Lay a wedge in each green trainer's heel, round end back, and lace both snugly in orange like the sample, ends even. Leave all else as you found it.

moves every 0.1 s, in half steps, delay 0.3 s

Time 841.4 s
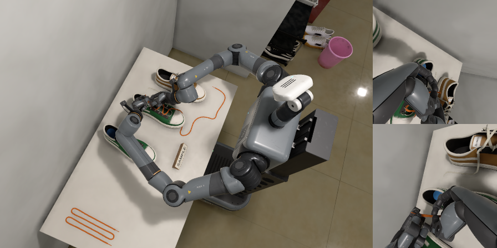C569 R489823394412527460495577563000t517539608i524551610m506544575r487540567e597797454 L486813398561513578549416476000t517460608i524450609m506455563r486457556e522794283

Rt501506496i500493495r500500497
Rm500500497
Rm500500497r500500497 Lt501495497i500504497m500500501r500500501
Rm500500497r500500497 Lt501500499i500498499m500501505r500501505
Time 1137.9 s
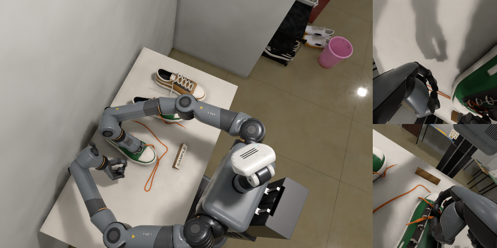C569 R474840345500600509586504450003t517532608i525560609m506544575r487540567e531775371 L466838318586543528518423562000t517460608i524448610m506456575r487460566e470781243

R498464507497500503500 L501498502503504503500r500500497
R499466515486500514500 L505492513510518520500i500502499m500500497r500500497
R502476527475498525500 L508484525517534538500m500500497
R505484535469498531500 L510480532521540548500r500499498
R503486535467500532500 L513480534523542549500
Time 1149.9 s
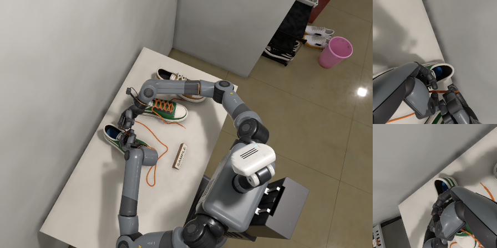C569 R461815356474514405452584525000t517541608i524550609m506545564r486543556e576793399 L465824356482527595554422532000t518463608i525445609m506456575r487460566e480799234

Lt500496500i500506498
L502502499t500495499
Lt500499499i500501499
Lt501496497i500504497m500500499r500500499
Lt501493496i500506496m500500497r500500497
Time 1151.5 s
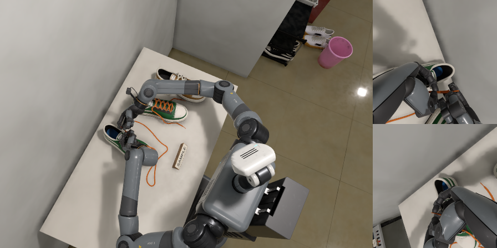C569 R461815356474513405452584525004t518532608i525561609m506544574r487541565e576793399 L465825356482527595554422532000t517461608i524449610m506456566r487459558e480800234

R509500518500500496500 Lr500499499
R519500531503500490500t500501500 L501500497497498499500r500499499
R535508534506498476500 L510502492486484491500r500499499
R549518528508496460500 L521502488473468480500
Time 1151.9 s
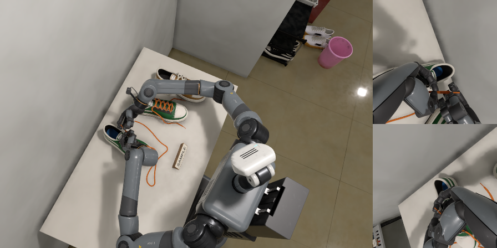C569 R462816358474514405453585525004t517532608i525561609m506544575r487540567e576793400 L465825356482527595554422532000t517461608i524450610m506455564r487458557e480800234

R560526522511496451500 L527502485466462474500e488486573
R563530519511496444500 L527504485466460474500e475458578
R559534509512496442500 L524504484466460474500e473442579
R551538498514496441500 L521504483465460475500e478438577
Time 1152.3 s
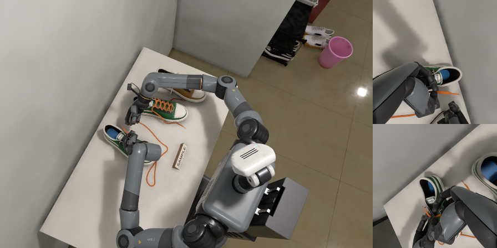C569 R474820364482527405481593530003t517532608i525560609m506544575r487540567e577786404 L469826353468548582533425557000t517461608i524449610m506455563r486457556e479799244

R541542484514496441500 L519508484464460473500e487440576
R536546475513496439500 L518512486464460473500e493444571
R532548471511496440500 L518514486465460475500e499450565
R526544473511496444500 L518516485466460474500e504454561
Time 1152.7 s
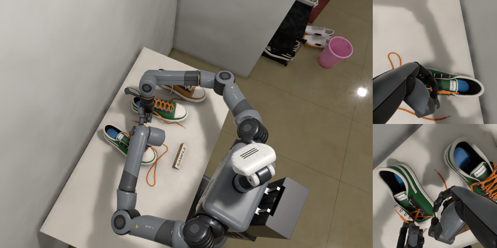C569 R485829363499539408521590538003t517533608i525560609m506544575r487540567e571780404 L473829349458572555499439579000t517461608i524449610m506455563r486457556e474786260

R517528483509496467500 L516518485466460474500e509460557
L515516488467464476500e513466551
L510510494479478485500e510480532
R502500499500500500500 L506504498493492494500e504496509
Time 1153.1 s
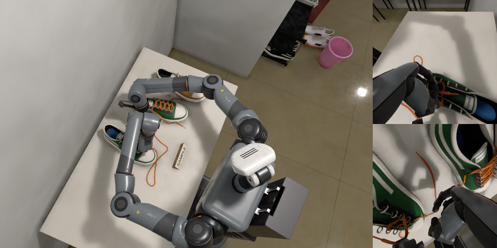C569 R490837358514543411547577544003t517533608i525560609m506544575r487540567e559781398 L477833344462590522465464586000t517461608i524449610m506455563r486457556e475776273

L501500497
hold
hold
hold
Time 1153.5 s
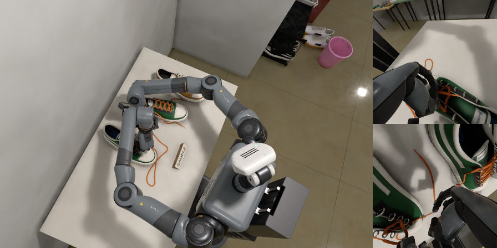C569 R490837358514543411547577544003t517533608i525560609m506544575r487540567e559781398 L478834344465593514457471586000t517461608i524449610m506455563r486457556e476774277

L498510501501500513500e500488504
R500498500 L497520497502500523500e498480507
L496524495502500527500e499476509
L498522494502500527500e501476514
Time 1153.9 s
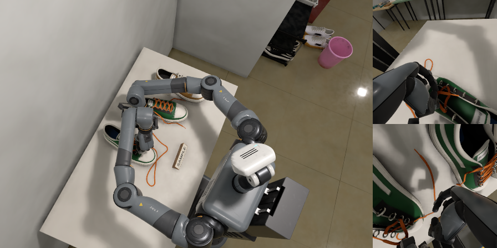C569 R490837358514543411547577544003t517533608i525560609m506544575r487540567e559781398 L478835344462591514458470586000t517461608i524449610m506455563r486457556e476773278

L499512498502500516500
hold
R500500500 L499500498500500500500
L499500498
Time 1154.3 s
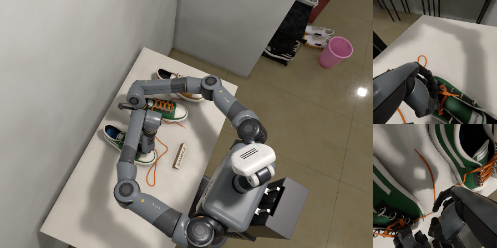C569 R490837358514543411547577544003t517533608i525560609m506544575r487540567e559781398 L477839343447583515465461585000t517461608i524449610m506455563r486457556e476769280

hold
hold
L503496501
L503494501
L503496501
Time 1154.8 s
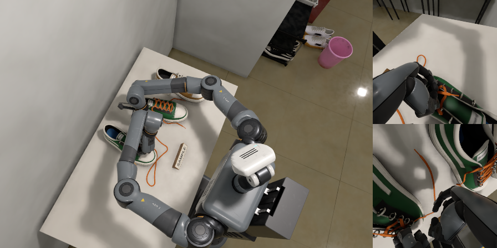C569 R490837358514543411547577544003t517533608i525560609m506544575r487540567e559781398 L476839343447583515465461585000t517461608i524449610m506455563r486457556e476769280

hold
hold
hold
R501500508 L496500500
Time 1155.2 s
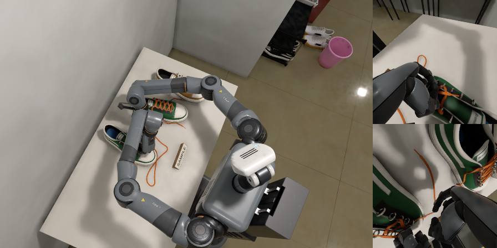C569 R490837358514543411547577544003t517533608i525560609m506544575r487540567e559781398 L477838343447583515465461585000t517461608i524449610m506455563r486457556e476769280

R499500515 L489500498
R499500520 L485500499
R499500520 L486500501499498498500
R499500520 L488500502497492493500
R501500519 L491500505494486485500
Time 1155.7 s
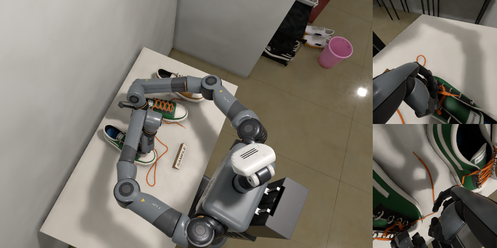C569 R490837361514543411547577544003t517533608i525560609m506544575r487540567e559781398 L475838343447583515464461585000t517461608i524449610m506455563r486457556e476768279

R501500519 L492502507491478478500e514500525
R500500517 L493502509490472474500e518498530
R500500511 L493500509490472474500e521510526
L492500507491472471500e522512524
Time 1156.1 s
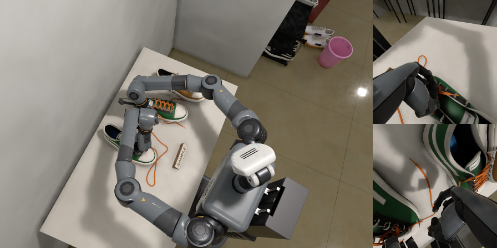C569 R490837365514543411547577544003t517533608i525560609m506544575r487540567e559780398 L473839344455589506452470582000t517461608i524449610m506455563r486457556e478769282

L490500506499472470500e514506518
L485500506506470472500
L484500504510472475500
L484500502508472477500
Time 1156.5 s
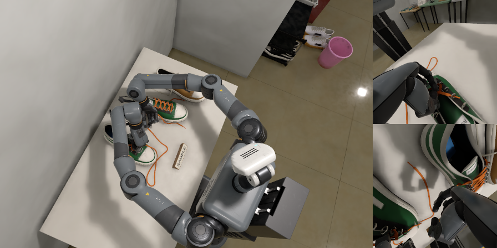C569 R490837367514543411547577544003t517533608i525560609m506544575r487540567e559780398 L472839345478597494428488569000t517461608i524449610m506455563r486457556e482771288

L483496500506476487500
L483496500502480495500
L489496500502488499500
hold
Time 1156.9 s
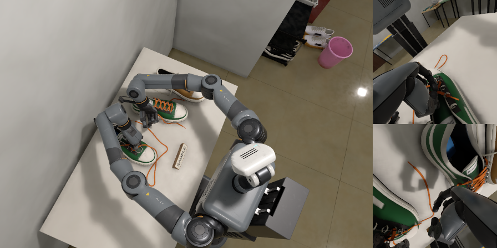C569 R490837367514543411547577544003t517533608i525560609m506544575r487540567e559780398 L469839346492600496416495554000t517461608i524449610m506455563r486457556e483773287

hold
hold
Rt500504500i500495500 Lt502495497i500504496m500500501r500500501
Lt501500498i500499498m500501505r500501504
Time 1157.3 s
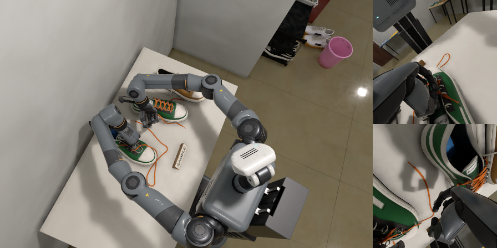C569 R490837367514543411547577544003t517533608i525560609m506544575r487540567e559780398 L467838346492600496413495550000t517461608i524449610m506455563r486457556e482773287

Rt500504500i500495500 Lt501505499i501492499m500500506r500503507
Rt500503500i500495500 Lt501507500i501491500m500502508r500501506
Rt500503500i500495500 Lt501507501i501491501m500501508r500500506
Rt500503500 Lt500504501i500496501m500500505r500500504
Rt500504500 Lt500501500i500499500
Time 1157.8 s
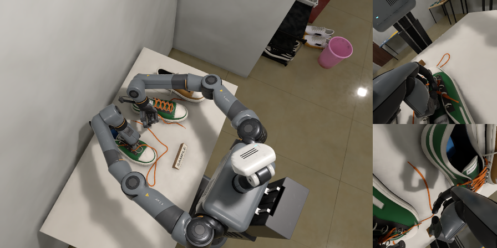C569 R490837367514543411547577544000t517536608i525555609m506544575r487540567e559780398 L467838346492600496413495550000t517463607i525445608m506455568r487459561e482773287

Rt500500499
Rt501502498i500496498m500500499r500500499 L497490499
Rm500500497r500500497 L496470500502500499500
R493494494506488510500t501504498i500495497 L490462495511500496500
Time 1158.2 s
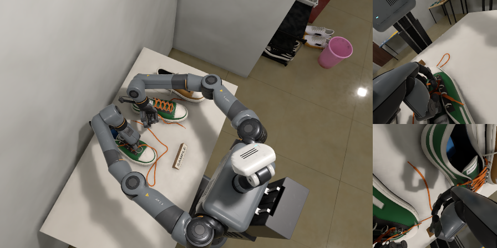C569 R490837367514543411547577544000t517539608i524552609m506544575r487540567e559780398 L467838346492600496413495550004t517468608i525439609m506456574r487460566e482773287

R482486481520470529500t500502500i500498499m500500497r500500497 L481470490527502492500
R472480472531458542500m500500497r500500497 L475480484539504489500
R471478468534454545500m500500497 L471486481542506488500
R473478470534452545500r500501498 L472486483544506487500
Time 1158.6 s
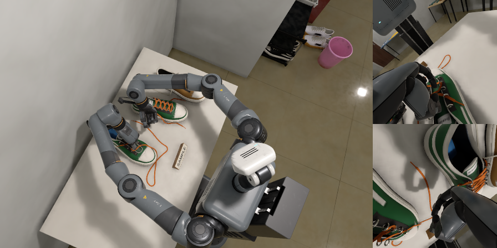C569 R489836366519550415534577553000t517539607i524550609m506544572r487540564e559778399 L465832346495600506414493550003t517468607i525439609m506456574r487460566e477771280

R475480473533452545500t501502499 L473488487544504487500
R477480473533454545500 L472488487544504487500
R476480471533454545500 L471488486544506487500
R475484469533454545500 L478490487534504489500
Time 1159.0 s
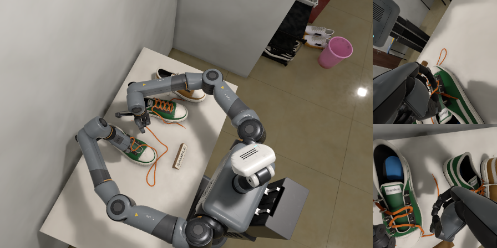C569 R482832359523579443480561577000t517539608i524550609m506544569r487541561e559770401 L459828343506591541414484549003t517468607i525439609m506456574r487460566e471774263

R476494471533454545500 L489496494517502493500
R477504473533454545500t500502499
R475514475533454545500
R475518475532454543500i500499499
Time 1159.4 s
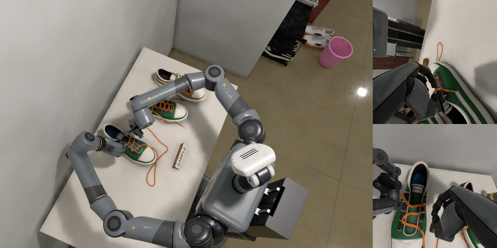C569 R476830354510594468442531575000t517539607i524550609m506544569r487541561e559765402 L455826341513580558415479548003t517468607i525439609m506456574r487460566e470778254

R475520475531456542500
R479526480524466534500
R486534491511484517500
R490532502
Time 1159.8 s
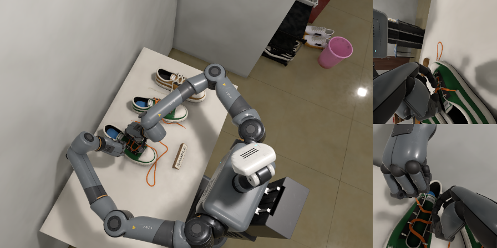C569 R470833350485599492415492553000t517539607i524550609m506544569r487541561e560765402 L455826342513580558415479548003t517468607i525439609m506456574r487460566e470778254

R488520509t501502499i500497498
R485506512t501504498i499495497m500500498r500500499
R485498512m500500497r500501498
R487496511m500500497r500501497
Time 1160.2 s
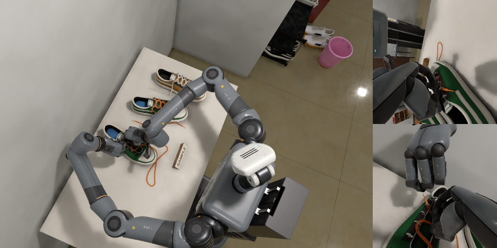C569 R467839349479598496413483546000t517539607i524550609m506544569r487541561e559768401 L455826342513580558415479548003t517468607i525439609m506456574r487460566e470778254

Rm500500497
Rt501503499i500497499m500501498
hold
Rt501504499i500496498
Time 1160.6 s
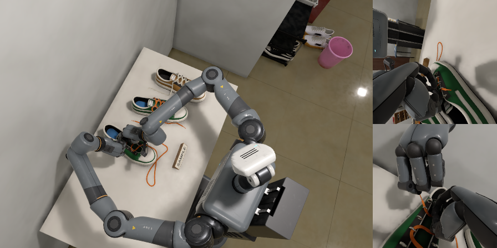C569 R464839351479598496413483546000t517539607i524549608m506544566r487542558e558768401 L455826342513580558415479548003t517468607i525439609m506456574r487460566e470778254

L502510499495500508500
Rt501503499i500498498m500500501 L506526498483502522500
Rm500499502r500500501 L507534497477502528500
Rm500499503r500499502 L507532502479500523500
Ri500497499 L502528506487500516500
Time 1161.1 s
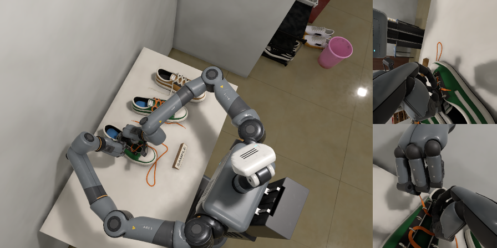C569 R464839351479598496413483546000t517539607i524549609m506545564r487542558e558768401 L455828341509583555416477549003t517468607i525439609m506456574r487460566e469777255

Rm500500502r500499502 L499526509
Ri500496498r500500501 L499520509
Rt501504498m500500499 L500516506
Rt500502499i500497498m500500499 L502510506
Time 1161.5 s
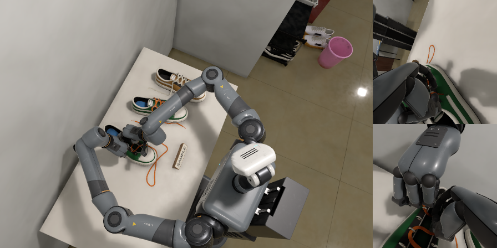C569 R464839351479598496413483546000t517539608i524550609m506544567r487541560e558768401 L456835342496590544420471552003t517468607i525439609m506456574r487460566e470776258

Rm500500501 L501504504
Rm500500501
hold
Rt501503499
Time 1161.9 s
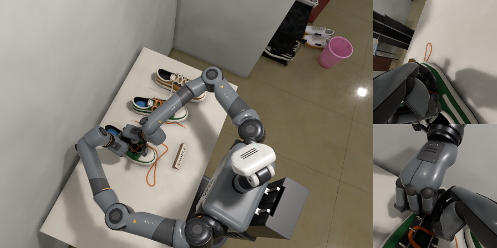C569 R464839351479598496413483546000t517539608i524550609m506544567r487541560e558768401 L456838343497590544420471553003t517468607i525439609m506456574r487460566e470777260

Ri500496498m500500499 Lt500495500i500505500
Rt501504498m500500498r500501499
Rt501503499i500497498m500500499 Lt500495500i500505500
Rt500503499 Lt500497500i500505500
Rm500500501r500499501 Lt500498500i500505500
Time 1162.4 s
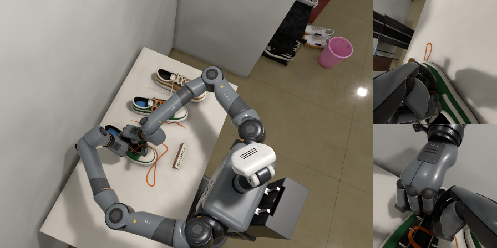C569 R464839351479598496413483546000t517539608i524549609m506544568r487541560e558768401 L456838343496590544420471552000t517466607i525442609m506456574r487460566e470777260

Lt500497500i500505500
R503490501m500500501 Lt500496500i500505499
R507472502498502501500 Li500506498
R513464499493506503500 L499494498503504501500t500495500
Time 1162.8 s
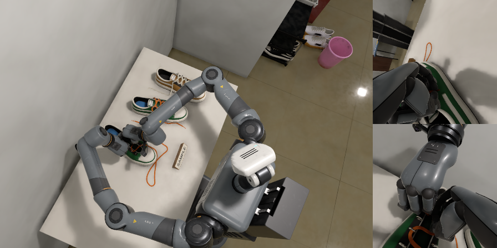C569 R464839351479598496413483546000t517539608i524550609m506544567r487542560e558768401 L456838343496590544420471552000t518462608i524447609m506456574r487460566e470777260

R519468495482514505500 L497486493508512505500t500498498i500502498
R524476491475522508500 L495482491518522512500t501495497i500505496m500500498r500500499
R527482487471528509500 L489484494526530518500t501494496i500506495m500500497r500500497
R528484485467530509500t502504498m500500499r500501499 L487486494531536520500t501494497i500506496
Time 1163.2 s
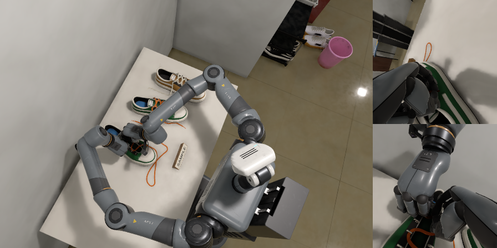C569 R466834351477597493415484550000t516539608i524549609m506544568r487541561e561766403 L455837343497589546422469554000t517460609i524450610m506456574r487460566e470776258

R528486485465530509500r500501498 L487486494532540522500m500500497r500500497
R524490489475524508500m500500498 L487484499532540522500m500500497r500500497
R511496496488512502500t501503499i500498499m500500497r500501498 L489482500534540521500m500500497
Rt501502499m500500499r500500499 L490480502535540523500m500500497r500500497
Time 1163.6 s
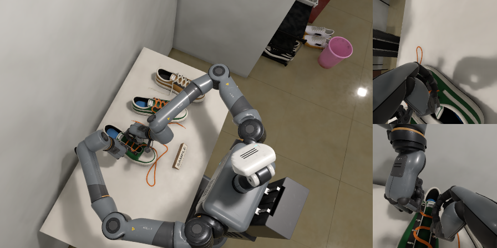C569 R472829347466590474430494571000t517540607i524550609m506544567r487542560e568769405 L453833342499576566445445563000t517459607i524450608m506456571r487460563e468775248

R499500498500500500500i500499499m500500501r500499501 L490482502535540523500m500500497r500500497
Rm500500503r500499502 L491480505534540521500m500500497
R500500500t501502499 L494480507532540522500m500500497r500499498
Rt500501499i500499499r500500502 L495480508533540524500m500500497r500499498
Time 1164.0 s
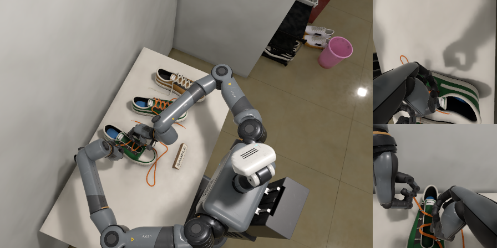C569 R474828347463588471434497575000t517539608i524550609m506544566r487542558e569770406 L451828343510557581475422558000t517459607i524450608m506456567r487460560e469776238

Rm500500501 L495480510535540523500m500499498
L495480510534540521500r500499499
L499480513534540521500
L499480515535540523500r500499499
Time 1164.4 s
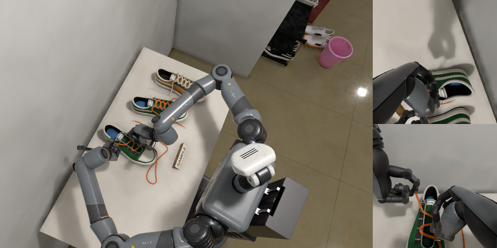C569 R474828347463588471434497575000t517539607i524550609m506544568r487541561e569770406 L450824345526542587502410543000t517459607i524450608m506456564r487459557e470778232

L501480514535540523500
L502482516534540521500
L503482518535540523500
L503482520535540523500
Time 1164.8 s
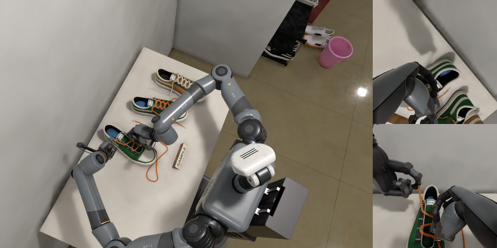C569 R474828347463588471434497575000t516539607i524550609m506544569r487541561e569770406 L451819347546526585526405515000t517459607i524450608m506455564r486458556e472784230

L503482520535540523500
L504488516526530518500
Rt501502499 L503494507512514508500
hold
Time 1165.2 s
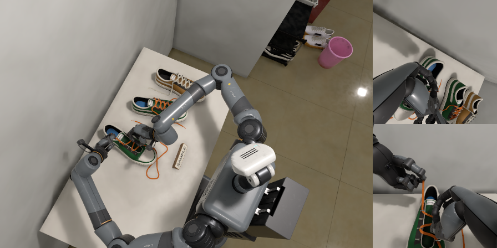C569 R474828347463588472434497575000t516539607i524550609m506544569r487541561e569770406 L452814351567515572541411481000t517459607i524450608m506455564r486457556e474790234

hold
hold
R495496504482516505500t501501499i500500499m500500501
R490492508465532509500t500497500i500504500m500500503r500499502
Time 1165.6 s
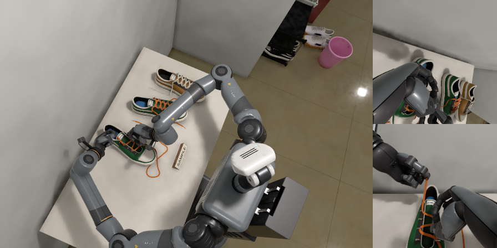C569 R474828347463588472434497575000t517539607i524550609m506544569r487541561e569770406 L452813352574513566544416469000t517459607i524450608m506455564r486457556e474791236

R489492511459538511500t500493500i501509500m500500505r500499505
R488492509459538511500t500493501i501509501m500500505r500499505
R488492507459536511500
R488492507461536511500m500500502
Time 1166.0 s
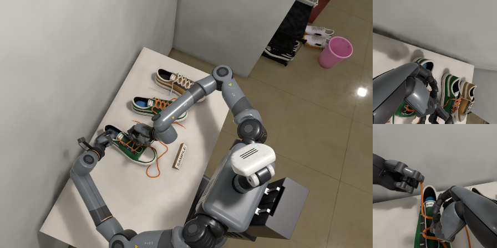C569 R472827348452579462449510586000t517537607i525554608m506544571r487541563e571773406 L452813352573514567544416469000t517459607i524450608m506455564r486457556e474791236

R490492506461538511500
R490492506460538513500
R490492506460538513500
R487492505459538511500
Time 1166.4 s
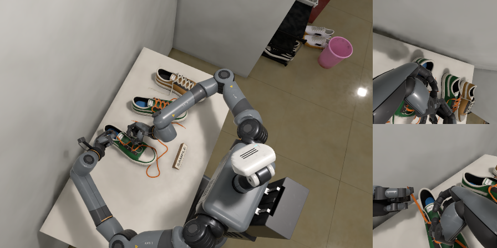C569 R468824349435562457472534590004t517532608i525560609m506544575r487540566e574780405 L452813352573514567544416469000t517459607i524450608m506455564r486457556e474791236

R487492505459538511500e506542483
R488492502459536511500
R488492502459536511500 L500500500
R488492502464536512500
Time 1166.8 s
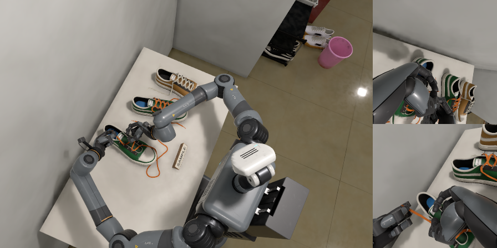C569 R465822351416540463495562578004t517532608i525560609m506544575r487540566e575788402 L452813352573514567544416469000t517459607i524450608m506455564r486457556e474791236

R493496503479522506500
R498498501493508503500
hold
hold
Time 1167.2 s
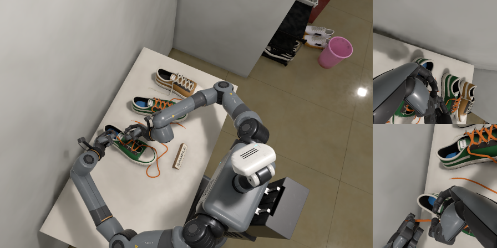C569 R463820352408528474505577564004t517532608i525560609m506544575r487540566e575795398 L452813352573514567544416469000t517459607i524450608m506455564r486457556e474791236

R487504494
R473508491
R468508489
R470508490
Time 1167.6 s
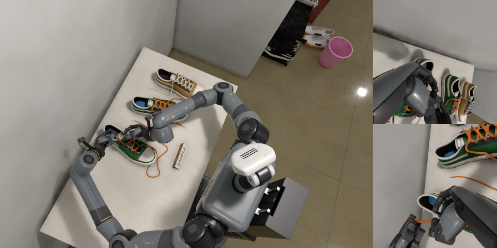C569 R462820352407527474505577563004t517532608i525560609m506544575r487540566e575795398 L453813352573514567544416469000t517459607i524450608m506455564r486457556e474791236

R476508492
R481506495
R488502496
hold
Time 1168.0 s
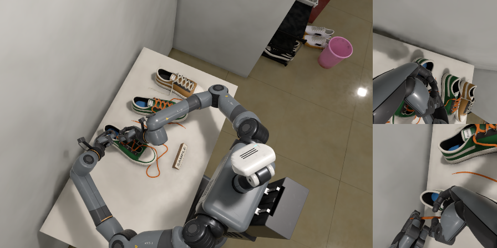C569 R455822349407527474505577563004t517532608i525560609m506544575r487540566e569796395 L452813352573514567544416469000t517459607i524450608m506455564r486457556e474791236

R500500500
hold
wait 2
Rt501506500i500495500
hold
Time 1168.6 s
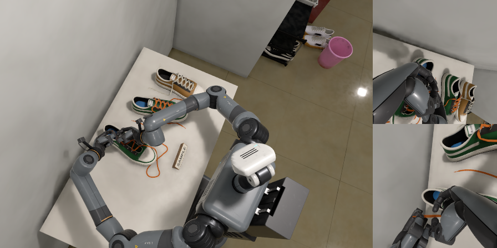C569 R453823349407527474505577563004t517532608i525560609m506544575r487540566e568797394 L452813352573514567544416469000t517459607i524450608m506455564r486457556e474791236

Ri499494500
Rt500503500i500494500
Rt500503500i500494500
Ri500494499
Rt500504500i500494498
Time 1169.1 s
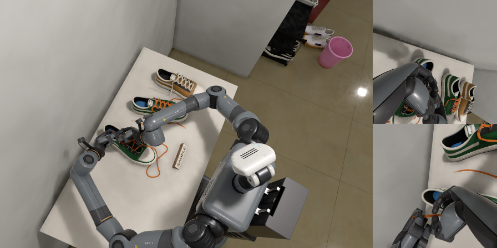C569 R453823349407527474505577563000t518538608i525554610m506544575r487540566e568797394 L452813352573514567544416469000t517459607i524450608m506455564r486457556e474791236

Rt500501499i500498498
Rt500504498i499495497m500500499r500500499
Rt501506496i500493495m500500497r500500497
hold
R502502499m500500497r500500497
R502504499m500500497r500500497
Rm500500497
